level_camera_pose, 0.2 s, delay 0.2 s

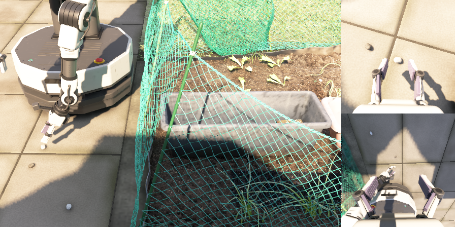R -573 614 1077, 0 100 0, -100 0 1, 96. L -511 1016 1255, -55 83 -13, -24 0 97, 50. Camera 1081, 0 58 81, 100 -1 0
R357654519500600500400500501096 L372754564445583487476500597050

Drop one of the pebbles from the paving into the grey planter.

R357653519 L372756563445582485474500596050
